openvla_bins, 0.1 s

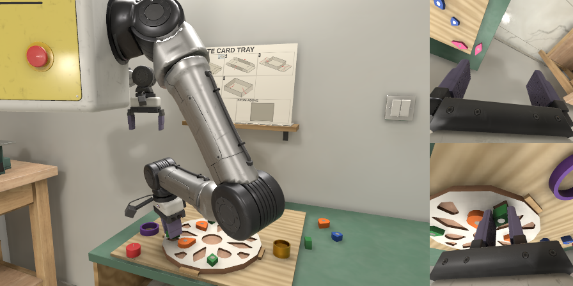R -120 246 807, 13 95 27, -56 -15 81, 22. L -244 -59 1016, -1 98 18, -100 -2 6, 94. Base. Camera 1290, 1 -98 -18

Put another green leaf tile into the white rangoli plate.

128 130 128 128 128 128 0 128 128 128 128 128 128 255 128 128 128
